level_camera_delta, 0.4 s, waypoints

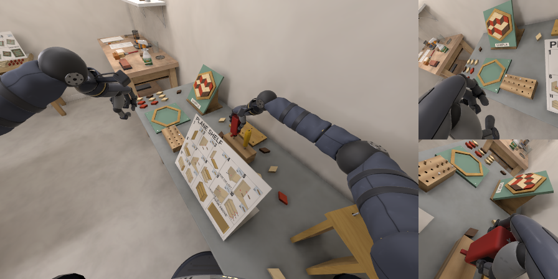R 138 498 559, -1 100 1, -55 -1 84, 36, tips 16 27 123, 20 77 125, 4 79 125, -13 72 121, -28 74 109. L -269 318 416, 0 100 0, -9 0 -100, 8, tips 17 -30 107, 18 -64 108, 6 -43 74, -10 -40 66, -22 -39 59. Base. Head 0 47. Camera 671, 0 73 68, 100 0 0

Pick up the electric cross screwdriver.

R500497500500500500485t503537483i500472492m500485496r501497500l501499500 L500500500500500500499t500499500i500501500m500500500r500500499l500500500 B500500500
